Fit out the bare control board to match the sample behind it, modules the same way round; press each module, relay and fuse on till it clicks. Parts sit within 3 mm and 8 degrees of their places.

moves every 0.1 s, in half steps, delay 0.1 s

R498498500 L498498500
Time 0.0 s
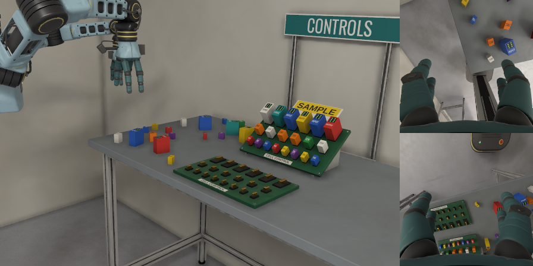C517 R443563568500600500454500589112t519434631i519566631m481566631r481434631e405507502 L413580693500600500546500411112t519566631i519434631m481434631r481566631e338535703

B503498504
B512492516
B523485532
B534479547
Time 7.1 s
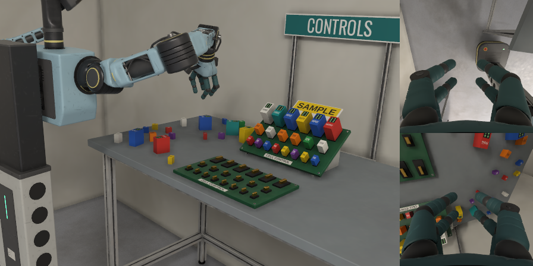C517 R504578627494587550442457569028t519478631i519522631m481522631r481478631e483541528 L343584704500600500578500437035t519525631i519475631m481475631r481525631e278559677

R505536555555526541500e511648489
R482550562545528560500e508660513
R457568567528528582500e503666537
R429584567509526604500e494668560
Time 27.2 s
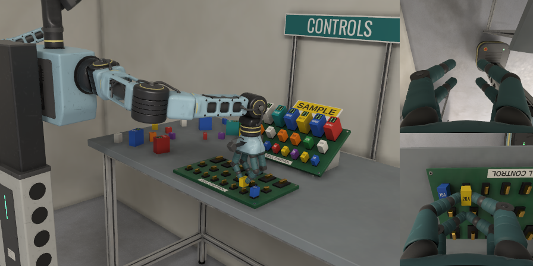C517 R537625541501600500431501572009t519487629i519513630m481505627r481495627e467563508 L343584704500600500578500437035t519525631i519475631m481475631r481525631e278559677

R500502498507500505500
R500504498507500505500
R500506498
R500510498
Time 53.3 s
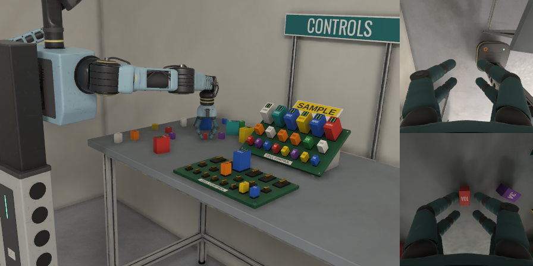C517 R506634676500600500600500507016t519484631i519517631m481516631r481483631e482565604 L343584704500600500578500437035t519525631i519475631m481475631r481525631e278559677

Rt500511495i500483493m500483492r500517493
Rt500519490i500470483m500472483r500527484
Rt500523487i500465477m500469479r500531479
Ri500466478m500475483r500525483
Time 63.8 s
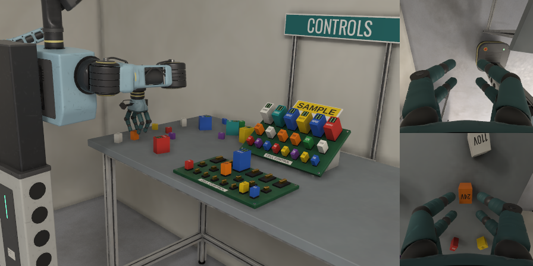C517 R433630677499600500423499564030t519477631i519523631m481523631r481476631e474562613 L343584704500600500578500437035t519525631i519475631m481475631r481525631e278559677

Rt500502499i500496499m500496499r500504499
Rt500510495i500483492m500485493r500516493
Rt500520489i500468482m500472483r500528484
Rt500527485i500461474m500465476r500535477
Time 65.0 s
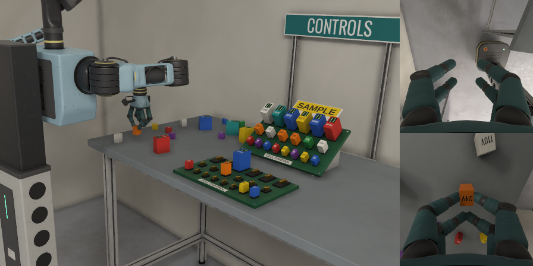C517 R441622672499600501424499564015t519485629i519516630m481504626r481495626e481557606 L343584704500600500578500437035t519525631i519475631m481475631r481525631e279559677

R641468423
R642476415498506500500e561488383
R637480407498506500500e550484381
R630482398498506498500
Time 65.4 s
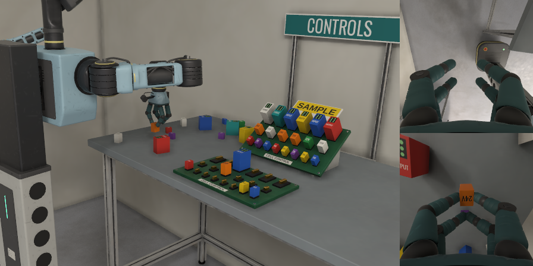C517 R465617659499600501425498567015t519485629i519516630m481504626r481495626e492555586 L343584704500600500578500437035t519525631i519475631m481475631r481525631e278559677

R623484387498506498500
R616486378498506500500
R608490369498506500500
R596492363498506500500
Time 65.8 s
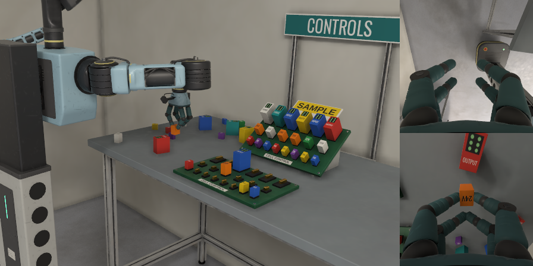C517 R485615639499600501428498569015t519485629i519516630m481504626r481495626e495555562 L343584704500600500578500437035t519525631i519475631m481475631r481525631e278559677

R585494356
R576496350498504500500
R566500349498504500500
R557508354498506500500
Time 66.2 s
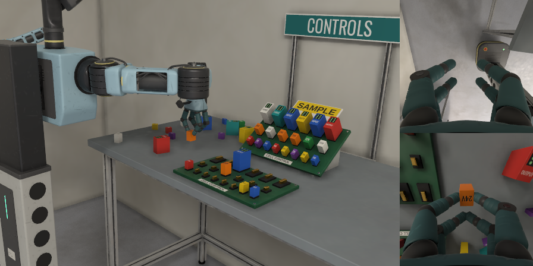C517 R498614617499600502429498571015t519485629i519516630m481504626r481495626e490556537 L343584704500600500578500437035t519525631i519475631m481475631r481525631e278559677

R544522375
R535534400
R520540436
R510538467
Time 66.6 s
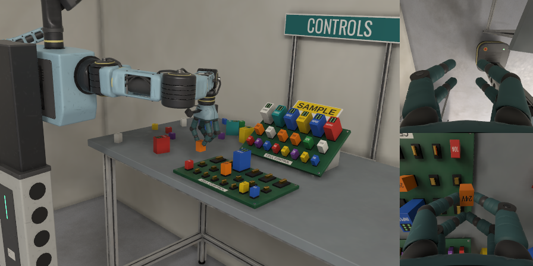C517 R505618597499600502431498572015t519485629i519516630m481504626r481495626e482558523 L343584704500600500578500437035t519525631i519475631m481475631r481525631e279559677

R502526488
hold
hold
hold
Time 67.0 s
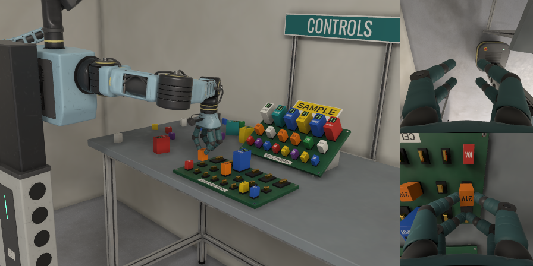C517 R506622594499600501431499572015t519485629i519516630m481504626r481495626e481558522 L343584704500600500578500437035t519525631i519475631m481475631r481525631e278559677

hold
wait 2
R498498502t500525488i500460473
hold
hold
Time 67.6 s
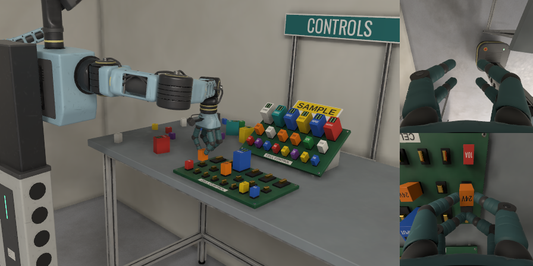C517 R506622595499600501431499572015t519485629i519516630m481504626r481495626e482558522 L343584704500600500578500437035t519525631i519475631m481475631r481525631e279559677

hold
R498506498504500501500
R499512496506498503500
R499518496
R498522498504500502500
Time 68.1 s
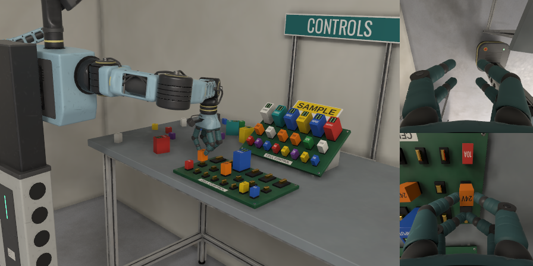C517 R506623595499600503430497572015t519485630i519516630m481504626r481495626e481558521 L343584704500600500578500437035t519525631i519475631m481475631r481525631e278559677

R498526498
R498530498
R500528498
Rt500526486i500461474
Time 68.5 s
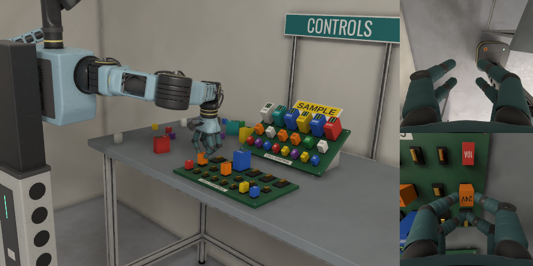C517 R505626594498600504431496572015t519485629i519516630m481504626r481495626e481558522 L343584704500600500578500437035t519525631i519475631m481475631r481525631e279559677

hold
R498514498
hold
Rt500520491i500469483m500480488r500520488
R498508498t500507498i500489496m500493497r500507497
R498504498t500499500i500501500m500501500r500499500
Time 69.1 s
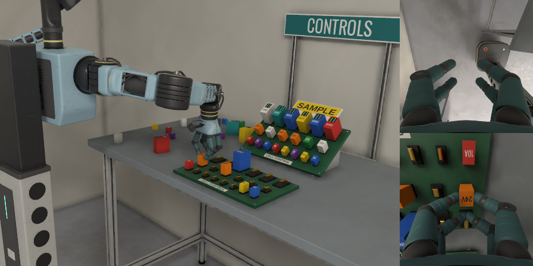C517 R506627594497600503431496572016t519484629i519516630m481505626r481494626e481558522 L343584704500600500578500437035t519525631i519475631m481475631r481525631e279559677

R498502498t500497500i500503500m500503500r500497500
R498498498
R498480498
R496460501t500495500i500505500m500508501r500493501
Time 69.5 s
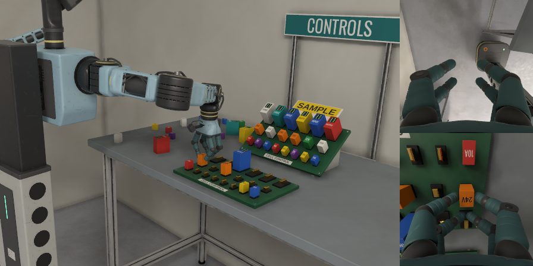C517 R506627594498600504431496572021t519482629i519519630m481508626r481491626e481558522 L344584704500600500578500437035t519525631i519475631m481475631r481525631e279559677

R482446512500498500500t500494501i500506500m500513503r500488503
R462444529i500505501m500514504r500487504
R428456555500494500500t500497501m500511503r500489503
R399470578498488498500m500507502r500493502
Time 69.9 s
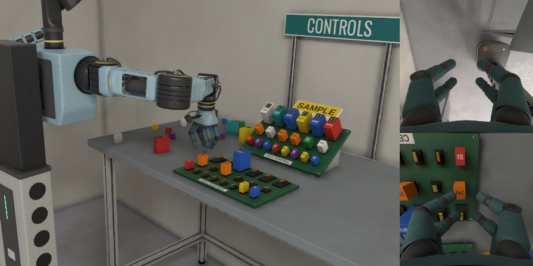C517 R500618599498600504430496571033t519476630i519525631m481521630r481479630e482558523 L343584704500600500578500437035t519525631i519475631m481475631r481525631e279559677

R379486593498484498500i500501500m500504501e548492581 Le500500502
R370494600500482500500m500503501r500497501e553490604
R368498602500482500500t500499501e551484623 Le500500502
R366500602500480500500
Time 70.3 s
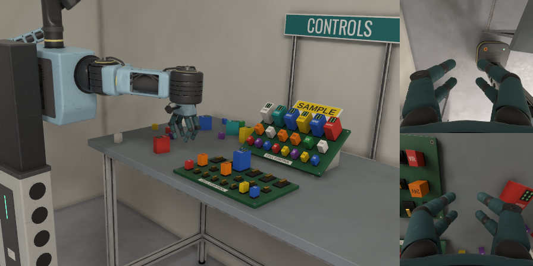C517 R479616616499600502423498564034t519475631i519525631m481525631r481475631e491556539 L343584704500600500578500437035t519525631i519475631m481475631r481525631e279559677

R366502602500480500500
R366502602500480500500
R364504602500480502500e498494673
R364504602500480502500e478490675
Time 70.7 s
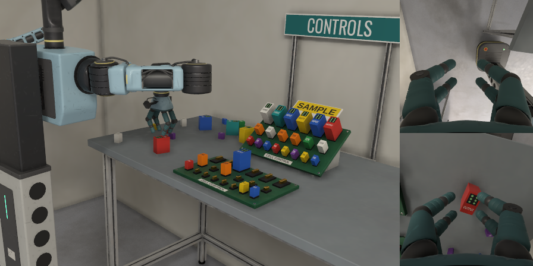C517 R457616634500600501416500554035t519474631i519526631m481525631r481475631e495555568 L343584704500600500578500437035t519525631i519475631m481475631r481525631e279559677

R364506602502480502500 Le498498500
R366506602502482500500
R370506600502482500500
R375512597502484500500
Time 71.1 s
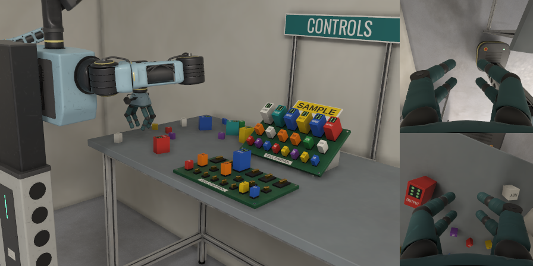C517 R434617652500600500411500545035t519474631i519526631m481525631r481475631e487553597 L343584704500600500578500437035t519525631i519475631m481475631r481525631e278559677

R391522583502486500500
R411530565
R442536541
R469536522504498502500
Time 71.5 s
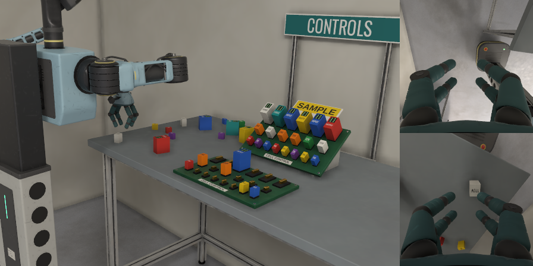C517 R418622665501600499408501539035t519474631i519526631m481525631r481475631e474557614 L343584705500600500578500437035t519525631i519475631m481475631r481525631e278559677

R489526509
hold
hold
hold
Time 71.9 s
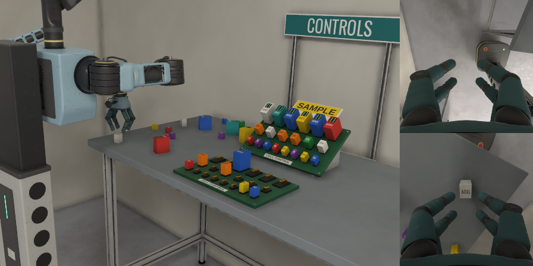C517 R417625667500600500408500539035t519474631i519526631m481525631r481475631e473559615 L343584704500600500578500437035t519525631i519475631m481475631r481525631e278559677

hold
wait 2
R502498496
hold
hold
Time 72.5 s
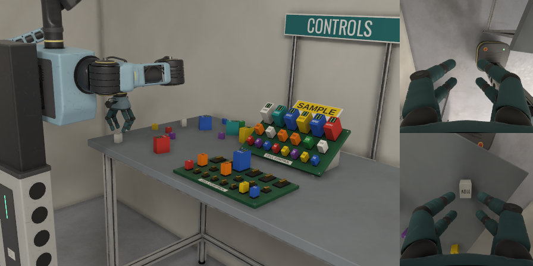C517 R417625667500600501408499539035t519474631i519526631m481525631r481475631e473559615 L343584704500600500578500437035t519525631i519475631m481475631r481525631e278559677

hold
R499516496500502500500
R497530494498502500500
R497534494
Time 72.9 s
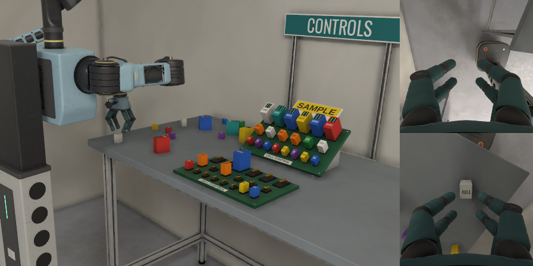C517 R417627666500600500408500539035t519474631i519526631m481525631r481475631e473560615 L343584704500600500578500437035t519525631i519475631m481475631r481525631e278559677

R499526496t500507500i500494500m500494500r500506500
R500516498t500513500i500488500m500488500r500512500
R500508498t500512500m500488500r500512500
Rt500504499i500495499m500494499r500506499
